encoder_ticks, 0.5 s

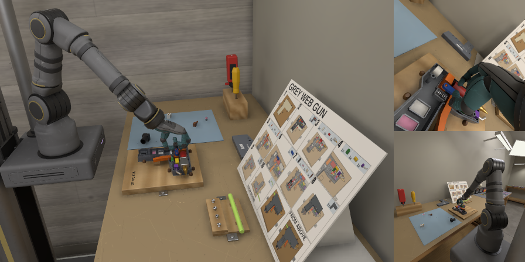R joints 34 12 2 122 57 23 -77, 455 -161 48, 2 5 -100, 100 -6 2, 6, tips 15 26 90, 15 52 92, 6 38 55. Torso joints 526. Base. Camera 450 -1081 535, 7 90 -42, 99 -10 -6
2433,2181,2072,3434,2695,2306,1174,6,15,26,90,15,52,92,6,38,55,526,0,0,2048

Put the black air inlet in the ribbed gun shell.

2411,2145,2048,3418,2608,2341,1272,6,15,26,90,15,52,92,6,37,61,526,0,0,2048
